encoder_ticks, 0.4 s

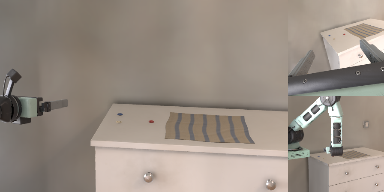R joints 61 45 13 139 64 73 -5, 523 -155 182, 42 90 -12, 91 -41 11, 110. Torso joints 833. Camera 886 -1199 496, -8 96 -26, 100 9 2
2736,2560,2198,3627,2774,2880,1991,110,833

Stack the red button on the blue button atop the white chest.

2603,2429,2282,3699,3051,2725,2057,110,833
